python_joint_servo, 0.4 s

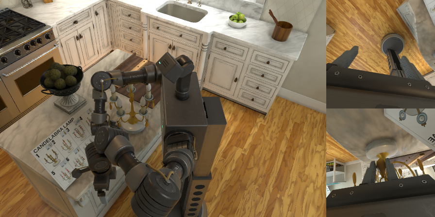R joints 99 -12 -138 93 -78 35 -57, 390 -172 135, -36 -60 -71, 84 -54 2, 25. L joints 159 50 -131 131 -78 41 159, 359 361 441, 0 0 -100, 0 -100 0, 110. Torso joints 915. Base. Camera 196 809 1341, -6 -69 -73, -100 4 4
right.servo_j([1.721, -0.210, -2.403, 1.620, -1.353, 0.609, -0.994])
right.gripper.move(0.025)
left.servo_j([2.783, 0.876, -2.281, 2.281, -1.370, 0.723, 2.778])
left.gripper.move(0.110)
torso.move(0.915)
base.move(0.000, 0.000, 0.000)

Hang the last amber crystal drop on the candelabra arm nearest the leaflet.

right.servo_j([1.721, -0.211, -2.403, 1.618, -1.354, 0.610, -0.995])
right.gripper.move(0.039)
